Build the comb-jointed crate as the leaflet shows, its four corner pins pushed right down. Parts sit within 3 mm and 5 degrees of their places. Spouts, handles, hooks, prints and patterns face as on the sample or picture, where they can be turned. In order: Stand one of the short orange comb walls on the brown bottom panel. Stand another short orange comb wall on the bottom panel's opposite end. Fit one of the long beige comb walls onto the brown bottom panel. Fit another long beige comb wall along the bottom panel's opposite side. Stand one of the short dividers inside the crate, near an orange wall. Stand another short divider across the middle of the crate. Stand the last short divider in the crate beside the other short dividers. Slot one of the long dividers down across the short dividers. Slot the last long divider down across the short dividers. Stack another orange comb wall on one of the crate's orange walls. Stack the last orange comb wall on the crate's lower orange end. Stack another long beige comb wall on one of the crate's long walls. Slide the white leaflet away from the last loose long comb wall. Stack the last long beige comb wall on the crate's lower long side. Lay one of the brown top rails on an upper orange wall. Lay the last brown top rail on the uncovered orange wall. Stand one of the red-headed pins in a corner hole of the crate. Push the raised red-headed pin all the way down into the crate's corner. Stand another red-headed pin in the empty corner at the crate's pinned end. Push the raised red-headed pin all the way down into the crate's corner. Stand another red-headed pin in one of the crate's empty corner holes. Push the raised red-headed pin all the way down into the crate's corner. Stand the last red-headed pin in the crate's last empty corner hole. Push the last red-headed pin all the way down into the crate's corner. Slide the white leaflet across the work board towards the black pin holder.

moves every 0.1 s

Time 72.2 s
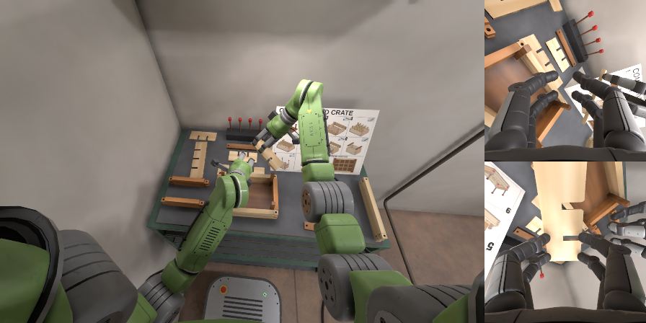C554 R522641376453588500440468427042t518470645i518528645m482528645r482467646e553606301 L504646354512564576554431549021t519519647i518481646m482481647r482519647e454637250 E506554

R479483506500485508500 L520489505514514496500
R481485505499487507500 L520489505514513496500
R486489503500490505500 L518490505513512496500
R492492502500494503500 L516491505512511496500
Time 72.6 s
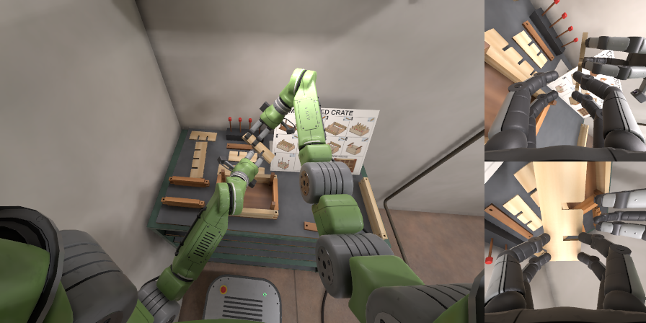C554 R514635378445583489459462417042t518470645i518528645m482528645r482467646e551598308 L513641356530547583557421524021t519519647i518481646m482481647r482519647e452639246 E506554

R497495500 L511492503509508496500
R499498498500500501500 L507495501505505498500
L504497499503503499500
hold
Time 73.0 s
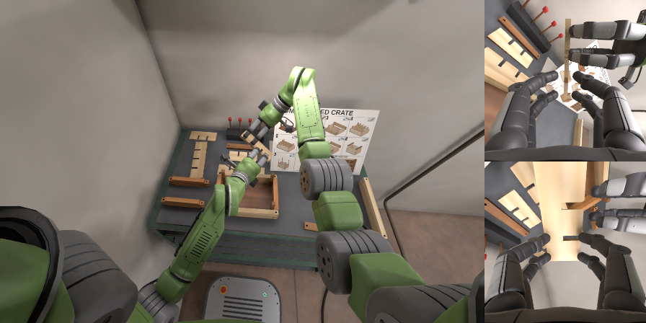C554 R513634378444582488461462416042t518470645i518528645m482528645r482467646e551597309 L517639358539538584556418512021t519519647i518481646m482481647r482519647e451639245 E506554

L500500499
hold
hold
hold
hold
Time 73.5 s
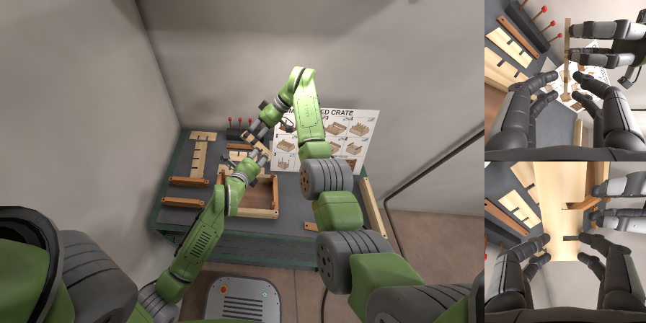C554 R513634378444582488461462416042t518470645i518528645m482528645r482467646e551597309 L517639358539538584556418511021t519519647i518481646m482481647r482519647e451639245 E506554

hold
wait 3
L503502502
L506504506
L507506509
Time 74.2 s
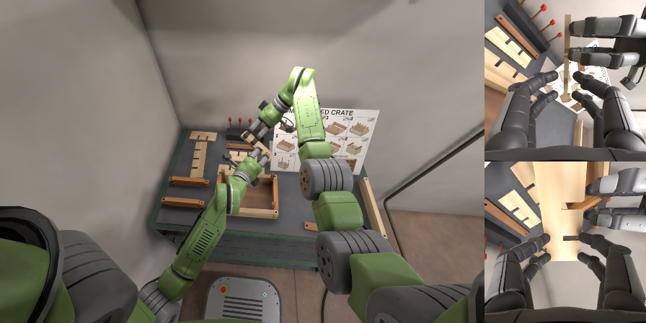C554 R513634378444582488461462416042t518470645i518528645m482528645r482467646e551597309 L519640360539538584556418511021t519519647i518481646m482481647r482519647e452640246 E506554

L507506510
L506505509
L504503508
L502502504
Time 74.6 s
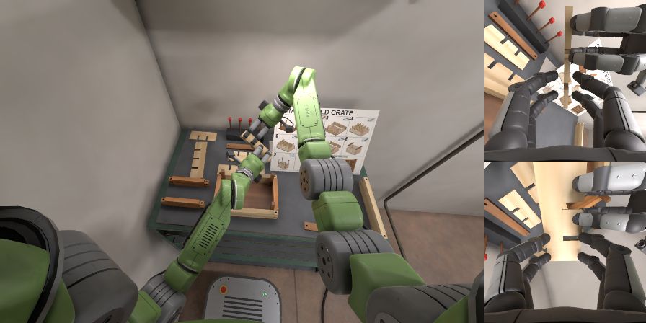C554 R513634378444582488461462416042t518470645i518528645m482528645r482467646e551597309 L521642364539538584556418511021t519519647i518481646m482481647r482519647e454640250 E506554

hold
hold
R500499499
hold
Lt500497500i500502500m500503500r500497500
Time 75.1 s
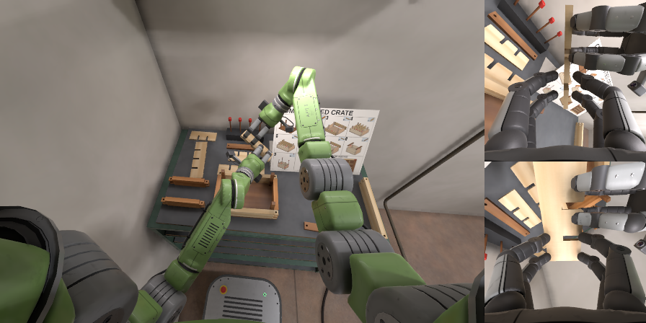C554 R513634378444582488461462416042t518470645i518528645m482528645r482467646e551597309 L521642364539538584556418511021t519519647i518481646m482481647r482519647e455640250 E506554

Lt500495500i500505500m500505500r500495500
Lt500495500m500505500r500495500
Lt500495500i500505500m500506500r500494500
Lt500495500i500505500m500506500r500494500
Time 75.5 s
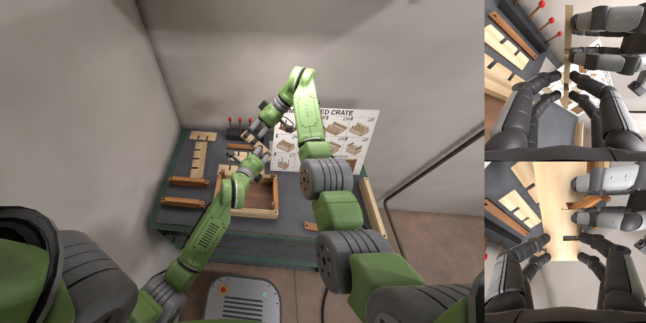C554 R513634378444582488461462416042t518470645i518528645m482528645r482467646e551597309 L521642364539538584556418511011t519513647i518486647m482486647r482514647e455640250 E506554

Lt500495500i500505500m500506500r500494500
Lt500501500i500505500m500506500r500494500
Lt500499499i500501499m500502499r500498499
Lt500492497i500509496m500510495r500490495
Lt500486494i500516492m500518491r500481490
Lt500483492i500522489m500524488r500476487
Lm500523488
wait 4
L499499498
hold
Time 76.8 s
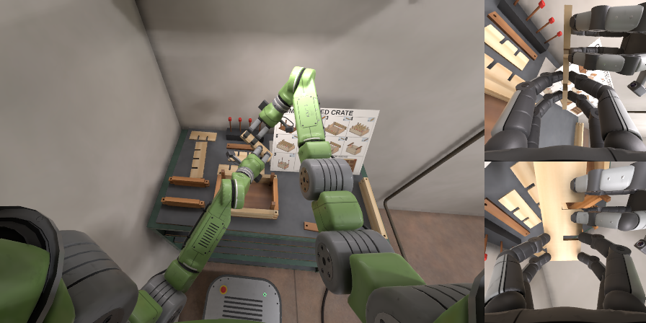C554 R513634378444582488461461416042t518470645i518528645m482528645r482467646e551597309 L521642364539538584556418511002t519509646i518491646m482491647r482509646e455640250 E506554

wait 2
Rt500517495i500474491m500473491r500528492
Rt500506499i500489497m500488497r500514497
Rt500493501i500507501m500507501r500497501
Rt500488501i500514501m500514501r500491501
Rt500487501i500516501m500516501r500489501
Ri500510500m500510500r500492500
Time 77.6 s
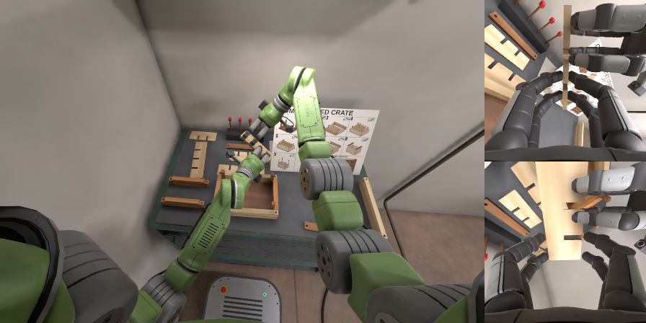C554 R513634378444582488461462416063t518460646i518539647m482539647r482461647e551597309 L521642364539538584556418511002t519509646i518491646m482491646r482509646e454640250 E506554

Rt500498500i500503500m500503500r500497500
hold
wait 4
R501497499 L498501497498501501500
R502493500 L496502496496502502500
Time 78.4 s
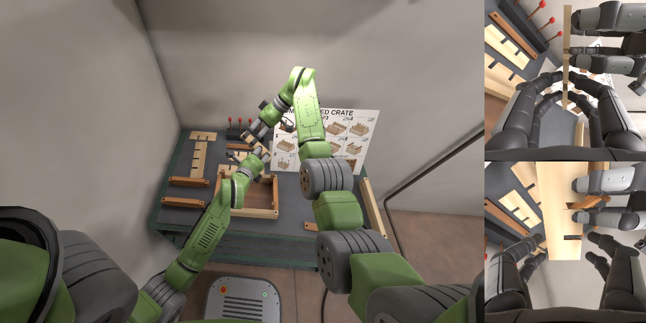C554 R513634378444582488461462416069t518458646i518542646m482542646r482458647e551596309 L521643364539539583556418512002t519509646i518491646m482491646r482509646e454640250 E506554

R503489502 L494503493493503504500
R503487503 L491504491490504505500
R504486503 L489506489487506507500
R504485503 L488507488485507508500
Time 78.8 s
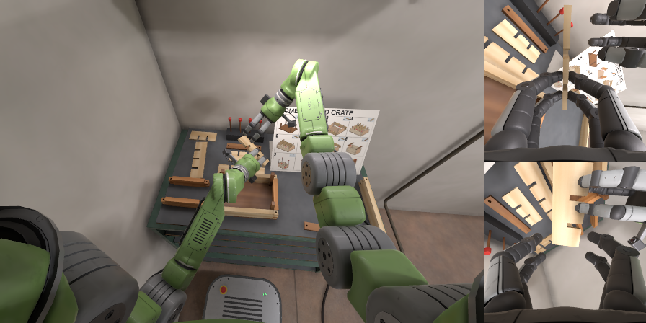C554 R515629380444582488461462416069t518458646i518542646m482542646r482458647e552593311 L517645360541553575563425519002t519509646i518491646m482491646r482509646e455639251 E506554

R502485501 L487507487484507509500
R500484499 L487507487484507509500
R500478499 L488507487485508510500
R500470499 L488508487485508511500
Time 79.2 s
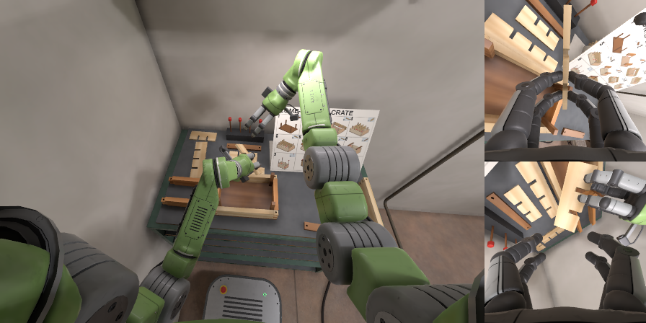C554 R515623381444582488461462416069t518458646i518542646m482542646r482458647e552588312 L512649355540571558573437527002t519509646i518491646m482491646r482509646e457636256 E506554

R500465498 L488508487485507511500
R500467498 L487508487486507511500
R500474498 L488508487486507511500
R500483498 L488508488486507512500
